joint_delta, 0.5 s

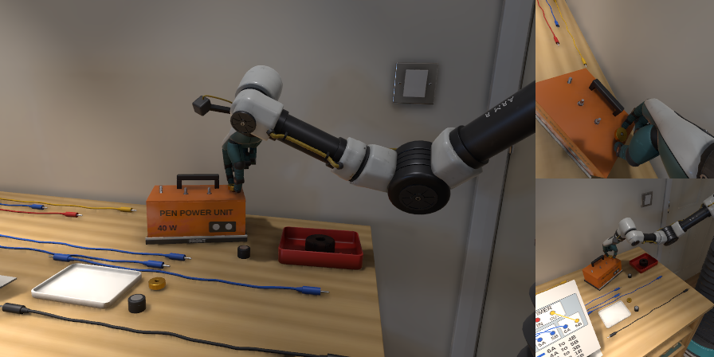R joints 31 37 85 1 -97 57, 494 -560 927, -1 0 -100, 34 -94 0, 15, tips 14 27 124, 15 68 126, 6 44 64, -10 42 57, -22 41 52. Torso joints 322. Base. Camera 454 262 1138, -4 -97 -23, -100 3 3

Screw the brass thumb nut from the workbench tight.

R346734570995784083501t501499500i500500500m500498507r500499507l501498506 B500500500
